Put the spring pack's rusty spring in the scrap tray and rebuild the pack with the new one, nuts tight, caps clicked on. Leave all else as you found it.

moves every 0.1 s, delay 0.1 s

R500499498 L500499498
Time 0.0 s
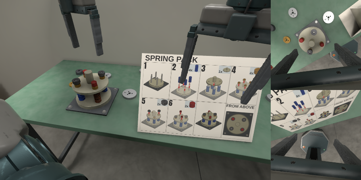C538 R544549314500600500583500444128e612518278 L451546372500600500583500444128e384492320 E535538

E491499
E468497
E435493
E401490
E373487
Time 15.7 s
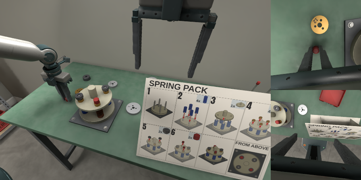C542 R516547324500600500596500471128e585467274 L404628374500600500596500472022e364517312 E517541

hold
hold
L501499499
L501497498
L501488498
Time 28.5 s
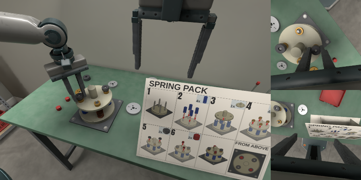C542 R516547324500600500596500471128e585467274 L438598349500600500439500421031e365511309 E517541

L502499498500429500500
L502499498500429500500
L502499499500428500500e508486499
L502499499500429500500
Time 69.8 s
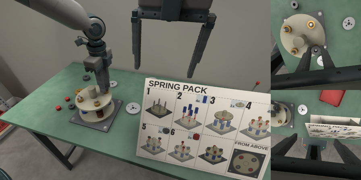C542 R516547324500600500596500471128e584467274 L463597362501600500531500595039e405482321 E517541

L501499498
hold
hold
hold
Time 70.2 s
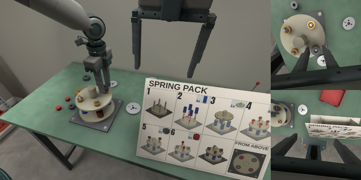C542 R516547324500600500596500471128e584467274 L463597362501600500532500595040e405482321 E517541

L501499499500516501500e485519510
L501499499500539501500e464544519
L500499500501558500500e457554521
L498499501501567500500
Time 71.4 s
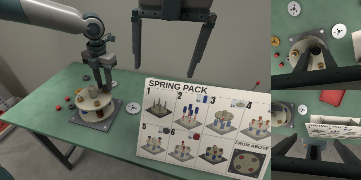C542 R516547324500600500596500471128e584467274 L463597363500600500588500453040e389504328 E517541

L501498498501571500500
L501499499501571500500e496515506
L500499499501571500500
L500499499500571500500
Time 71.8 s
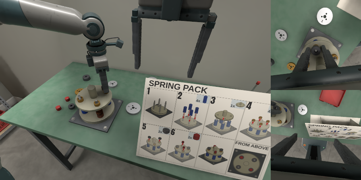C542 R516547324500600500596500471128e584467274 L463597363500600500526500403040e387508329 E517541

L500499499500571500500e497514505
L501499499500571500500
L501499499501571500500e497515505
L501499498501571500500
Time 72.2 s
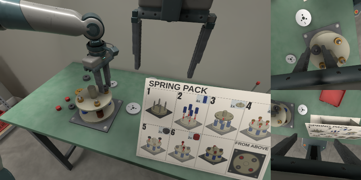C542 R516547324500600500596500471128e584467274 L463597363500600500439500421040e385514331 E517541

L501499498501571500500
L500499498500571500500e499512504
L501499499500571500500e501504502
L501499499500570500500
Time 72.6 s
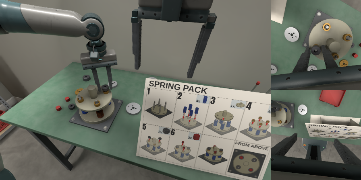C542 R516547324500600500596500471128e584467274 L463597362500600500402500480040e385517332 E517541

L501499499500557500500
L501499499500536500500
L500499499
hold
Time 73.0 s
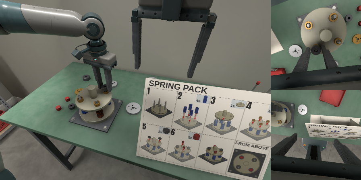C542 R516547324500600500596500471128e584467274 L463597363500600500411500546040e385517332 E517541

L500499498501501500460
hold
hold
hold
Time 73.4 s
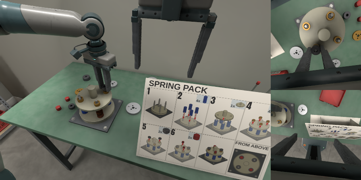C542 R516547324500600500596500471128e584467274 L463597363500600500413500550031e384517332 E517541

L501498499500487500500e503492499
L501498499500466500500
L501498499500445500500
L501498499500434500500
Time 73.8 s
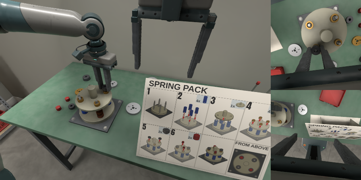C542 R516547324500600500596500471128e584467274 L463597363500600500402500522031e385514331 E517541

L501498499500430500500e505488498
L501498499500429500500
L501498499500429500500
L501498499500429500500
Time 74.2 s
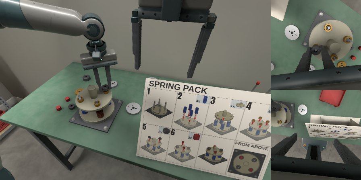C542 R516547324500600500596500471128e584467274 L463597363500600500411500454031e386511330 E517541

L501498499500429500500e507487497
L501498499500428500500
L501498499500428500500
L501498499500428500500
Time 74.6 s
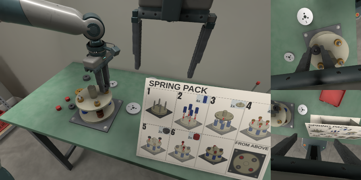C542 R516547324500600500596500471128e584467274 L463597363500600500483500401031e389504328 E517541

L502498499500429500500e509485497
L502498499500429500500
L502498500500429499500
L502498500500429499500
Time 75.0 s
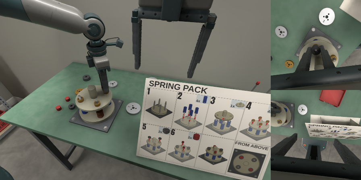C542 R516547324500600500596500471128e585467274 L463597362500600500552500414031e391500327 E517541

L501498500500429500500
L501498500500429500500
L501498500500428500500
L501498500500428500500
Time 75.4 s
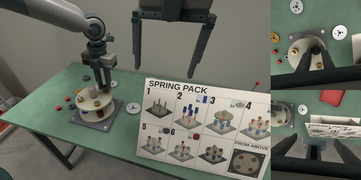C542 R516547324500600500596500471128e584467274 L463597362500600500598500479031e396493325 E517541

L501498500500428500500
L501498500501429500500e523478492
L501498500501429500500e520482493
L500498500501429500500e513490496
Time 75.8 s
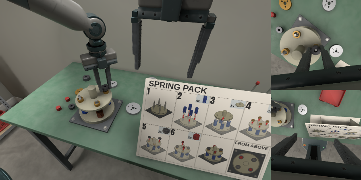C542 R516547324500600500596500471128e584467274 L463597362500600500582500557031e402485322 E517541

L500498500500441500500e507495499
L500498500500463500500
hold
hold
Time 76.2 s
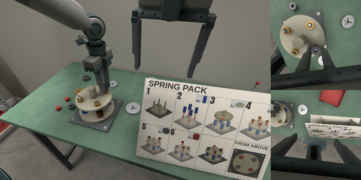C542 R516547324500600500596500471128e584467274 L463597362501600500533500594031e405482321 E517541

hold
hold
L500499499500500500500
hold
hold
hold
L500499499500500500500
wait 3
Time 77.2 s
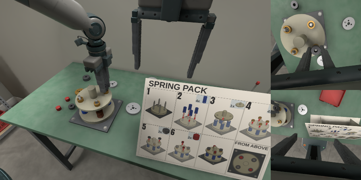C542 R516547324500600500596500471128e584467274 L463597362501600500531500595031e406482320 E517541

L500499499500501500514
L500499499500501500509
hold
L501499498500500500500
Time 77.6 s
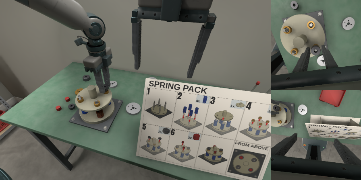C542 R516547324500600500596500471128e584467274 L463597363501600500532500595040e405482320 E517541

hold
L501499498500514501500e487516509
L501499499500535501500e466541518
L500499500501553500500e458553521
L499499501501562500500
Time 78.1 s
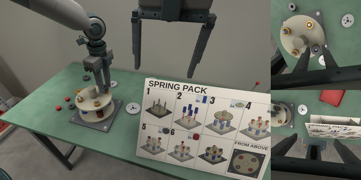C542 R516547324500600500596500471128e584467274 L463597362500600499552500586040e397491324 E517541

L499498500501565500500e479533512
L501498498500566500500
L502498498500567500500
L501499499500567500500
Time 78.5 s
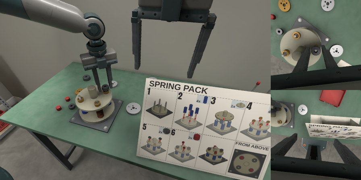C542 R516547324500600500596500471128e585467274 L463597362500600500593500537040e392499326 E517541

L500499499500567500500
L500500499500567500500
L500499499500567500500
L501499499501567500500
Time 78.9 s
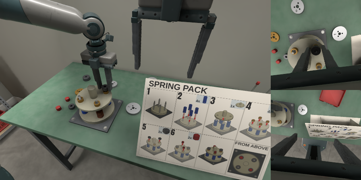C542 R516547324500600500596500471128e584467274 L463597363500600500589499454040e389505328 E517541

L501499499501566500500
L501499498501566500500
L501499498500567500500e497514506
L500499499500567501500
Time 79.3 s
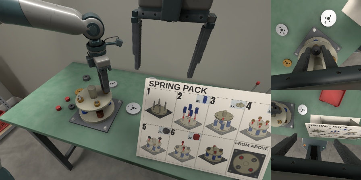C542 R516547324500600500596500471128e584467274 L463597363501600500541500409040e387508329 E517541

L501499499500567500500
L501499499501567500500e501503502
L501499498501567500500
L501498498501567500500
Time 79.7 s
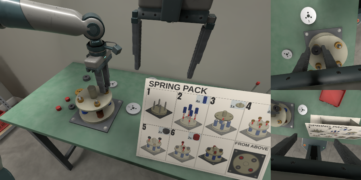C542 R516548324500600500596500471128e584467274 L463597363500600500466500406040e386511330 E517541

L500499499500566500500e502500501
L500499499500566500500
L500499499500567500500
L501499498500567500500e501503502
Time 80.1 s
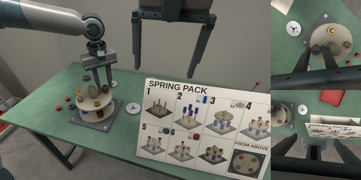C542 R516547324500600500596500471128e584467274 L463597363500600500410500456040e386511330 E517541

L501499499500554500500
L501499499501533500500
hold
L500499499500504500460
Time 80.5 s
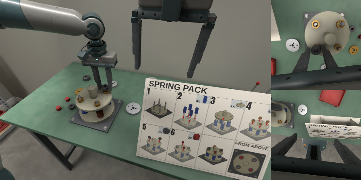C542 R516547324500600500596500471128e584467274 L463597363500600500402500520040e386512330 E517541

L500498499500500500500
hold
hold
hold
L501498499500487500500
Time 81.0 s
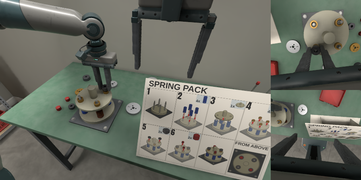C542 R516547324500600500596500471128e584467274 L463597363500600500402500521031e386512330 E517541

L501498499500466500500
L501498499500447500500
L501498499500437500500
L501498499500434500500e506488497
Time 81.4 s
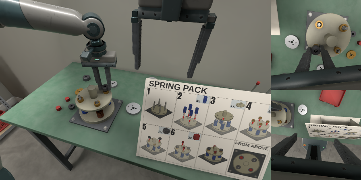C542 R516547324500600500596500471128e584467274 L463597363500600500401500483031e387508330 E517541

L501498499500434500500
L501498499500433500500
L501497499500433500500
L501497499500433500500e508485497
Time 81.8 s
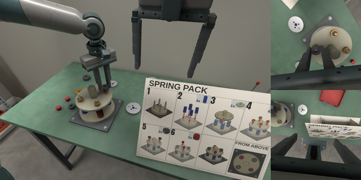C542 R516547324500600500596500471128e584467274 L463597363500600500440500420031e390503328 E517541

L501497499500433500500
L501497499500433500500
L501497499500433500500
L501497499500433500500
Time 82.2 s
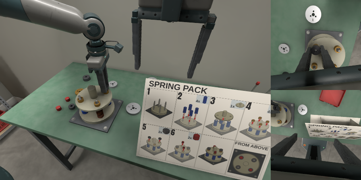C542 R516548324500600500596500471128e584467274 L463597362500600500513500401031e392498326 E517541

L502497500500433500500
L501497500500434500500
L501497500500435500500e511487496
L501497500500436500500e506494498
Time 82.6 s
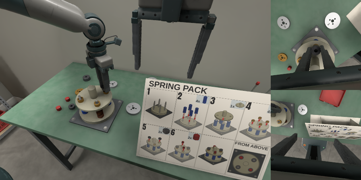C542 R516548324500600500596500471128e584467274 L463597362500600500572500430031e396493325 E517541

L501496500500436500500e503498499
L501496500500436500500e502499500
L501496500500436500500e500501501
L501496500501436500500e500500501
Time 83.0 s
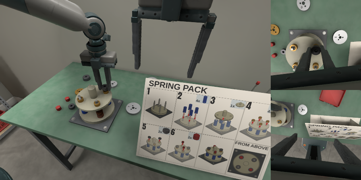C542 R516547324500600500596500471128e584467274 L463597362500600500600500506031e398490324 E517541

L501496500501437500500e498503502
L501496500501437500500e502499500
L501496500500437500500e501501501
L501496500500441500500e503498500
